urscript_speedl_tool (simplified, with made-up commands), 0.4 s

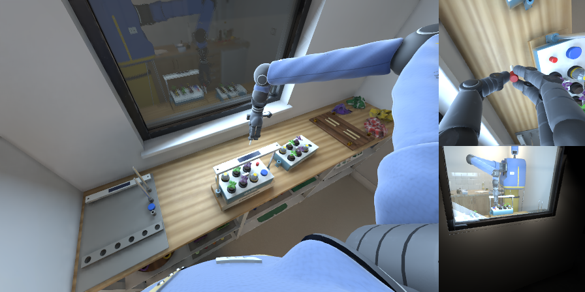R 193 633 663, 0 100 -1, 6 -1 -100, 4, tips 0 -14 176, 15 12 178, -15 13 177. Base. Camera 885, 0 74 67, 100 0 0

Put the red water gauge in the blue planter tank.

speedl(in_tool([0.266, -0.099, -0.048, 0.00, 0.00, 0.00]), a=5)
rq_move(255)
set_thumb([0.000, 0.000, 0.000])
set_index([0.000, 0.000, 0.000])
set_middle([0.000, 0.000, 0.000])
set_base([0.000, 0.000, 0.000])
